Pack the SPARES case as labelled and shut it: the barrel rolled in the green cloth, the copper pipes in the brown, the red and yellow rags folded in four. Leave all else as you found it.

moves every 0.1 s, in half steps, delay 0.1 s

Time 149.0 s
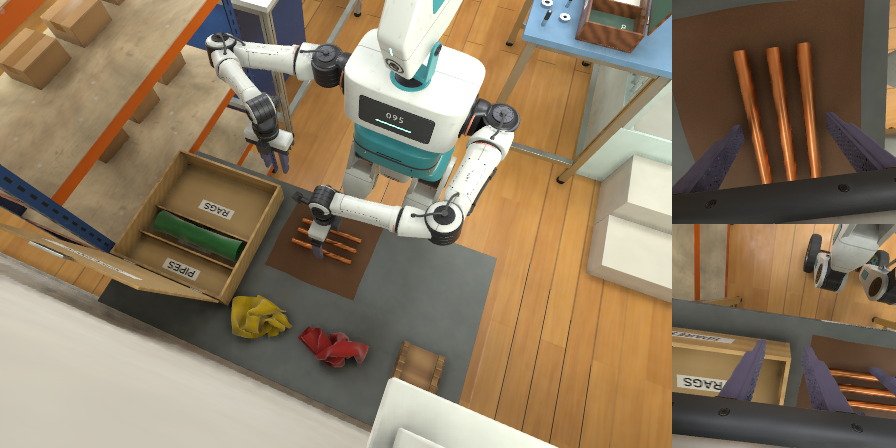C566 R447762412500600500592500462049e411709477 L484792363500600500538500593112e555712341

hold
L500504500
L500500500500500500485
hold
hold
hold
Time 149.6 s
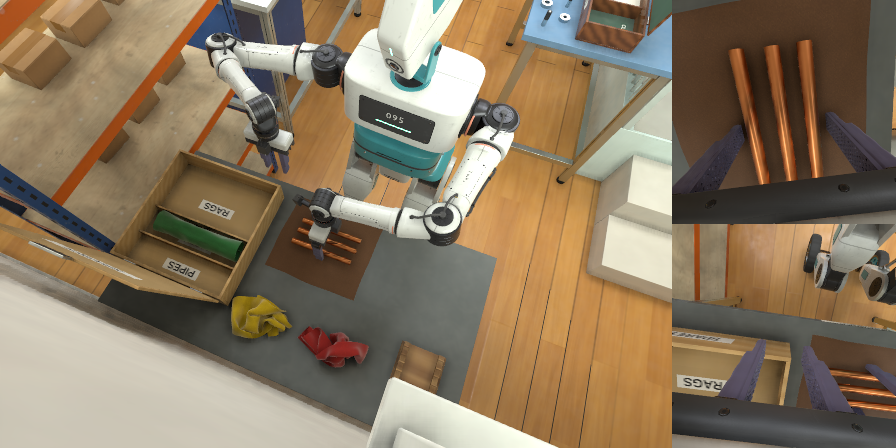C566 R447762412500600500592500462049e411709477 L484795363500600500538500593112e555714342

hold
hold
L500500500500500500496
hold
L500500500500500500496
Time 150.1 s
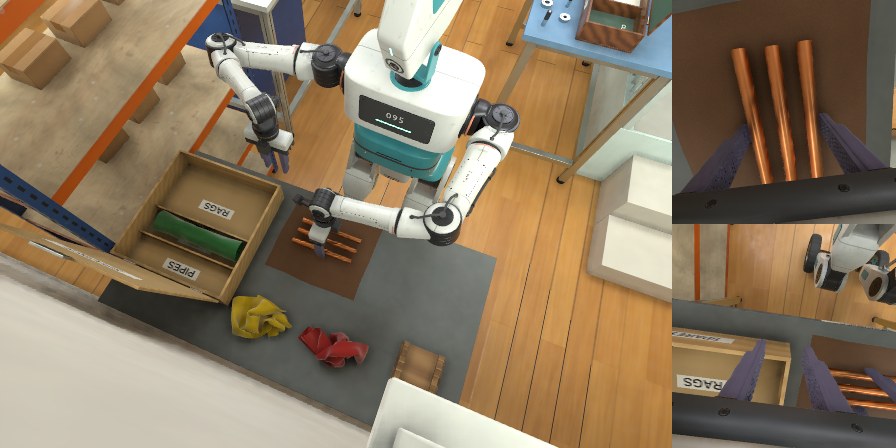C566 R447762412500600500592500462049e411709477 L484795363500600500538500593093e555714342

hold
L500500500500500500496
hold
L500500500500500500496
hold
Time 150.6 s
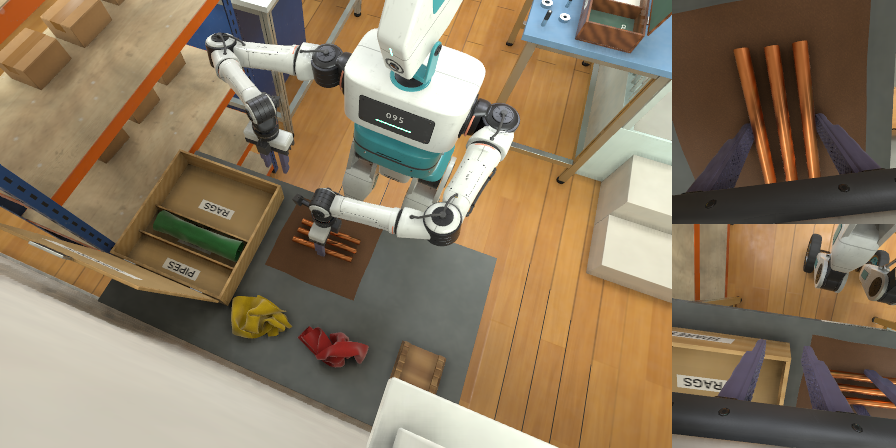C566 R447762412500600500592500462049e411709477 L484795363500600500538500593085e555714342

L500500500500500500496
hold
L500500500500500500496
hold
L500500500500500500496
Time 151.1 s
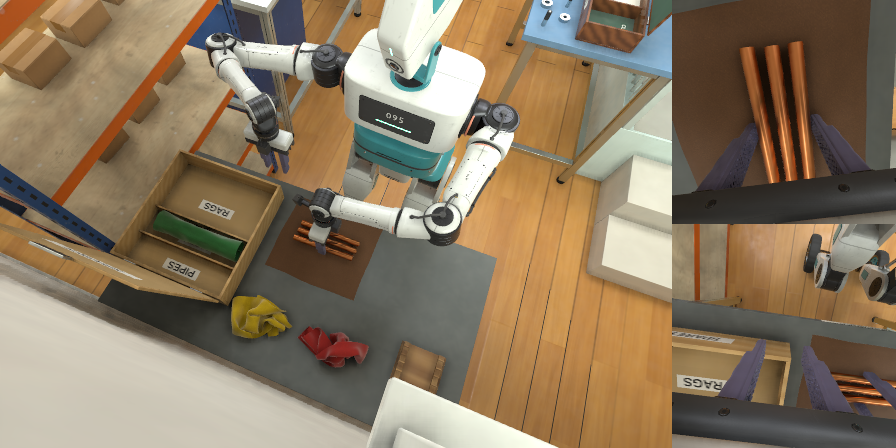C566 R447762412500600500592500462049e411709477 L484795363500600500538500593073e555714342

hold
L500500500500500500496
hold
L500500500500500500496
hold
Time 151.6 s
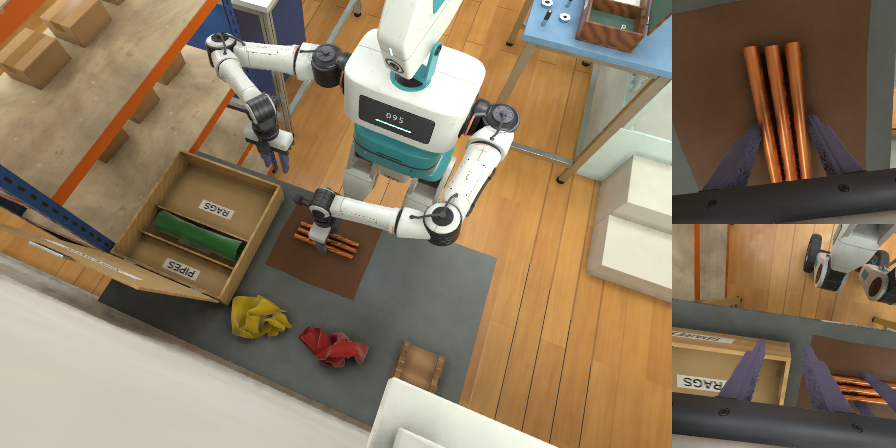C566 R447762412500600500592500462049e411709477 L484795363500600500538500593065e555714342

L500500500500500500496
hold
L500500500500500500496
hold
hold
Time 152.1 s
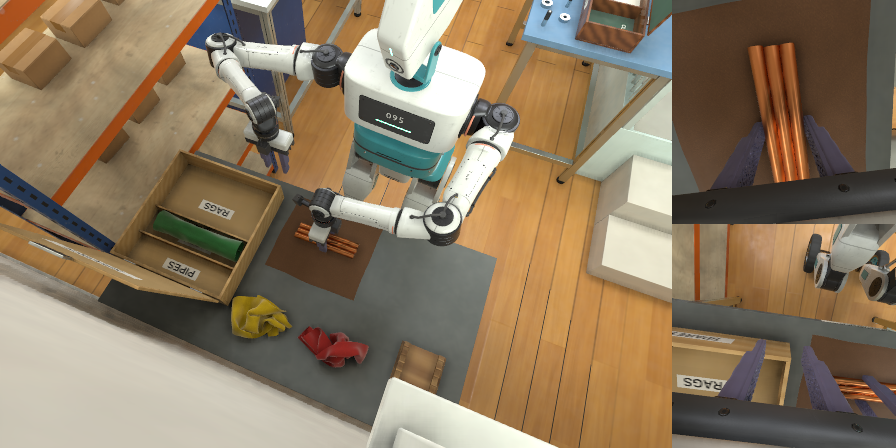C566 R447762412500600500592500462049e411709477 L484795363500600500538500593054e555714342

hold
hold
hold
hold
hold
hold
hold
L500500500500500500508
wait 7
L500492500
L500474500
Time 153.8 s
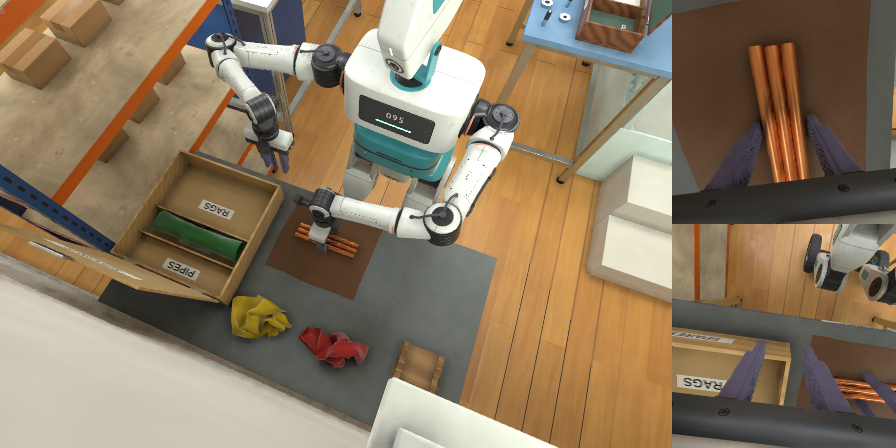C566 R447762412500600500592500462049e411709477 L484795363500600500538500593062e555714342

L500462500
L500460500
L508470501499508498480
L522484507500522500500
L531494510500530500500
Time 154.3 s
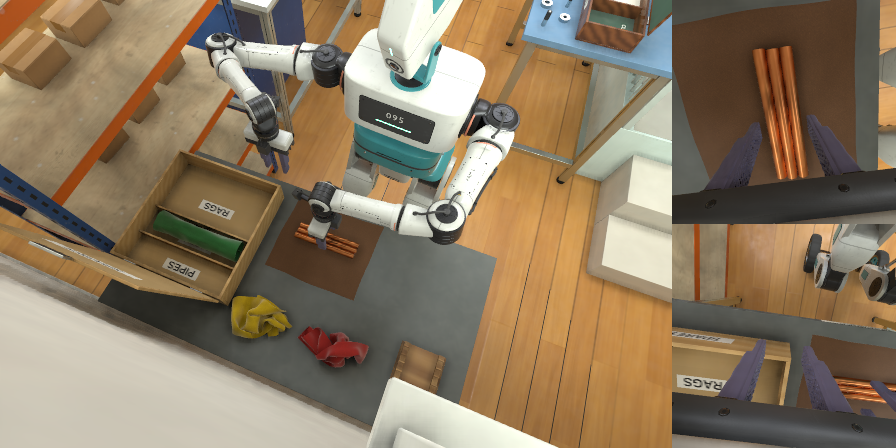C566 R447762412500600500592500462049e411709477 L485787364500600500540500592062e556709341

L534496510500534500500
L534496510500534497500
L534496510500534497500
R508504497500500500493 L534498510500534500500
R520512491 L534498510500534500500
